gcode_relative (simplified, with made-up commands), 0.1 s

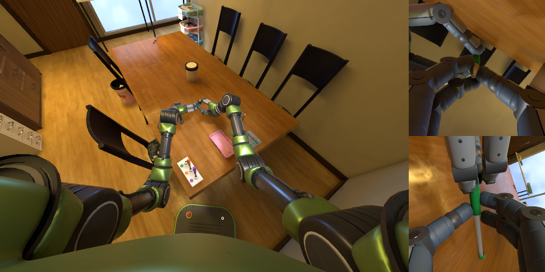R 731 92 122, 55 79 -29, 45 1 89, 5, tips 0 -12 145, 12 10 146, -12 10 146. L 709 125 137, 70 -63 -33, 49 77 -40, 0, tips 0 7 144, 12 -11 147, -12 -3 144. Base. Camera 104 7 741, 54 5 -84, 9 -100 0

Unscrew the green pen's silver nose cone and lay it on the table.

T1 G91 G1 X0.0 Y0.0 Z0.0 A0.0 B0.0 C0.0 S0.0
T2 G91 G1 X0.0 Y0.9 Z-0.6 A-7.3 B7.0 C3.3 S0.0
